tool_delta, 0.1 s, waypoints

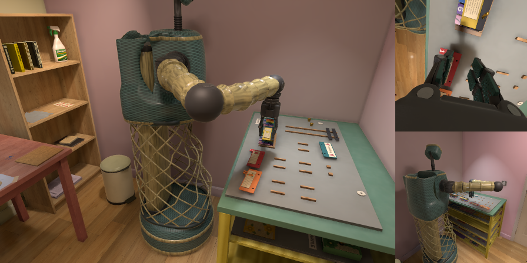R 334 501 1048, 1 100 0, 93 0 -36, 44. Base. Camera 632, 0 43 90, 100 0 0

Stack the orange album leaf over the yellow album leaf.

R445493498500499496500 B500500500
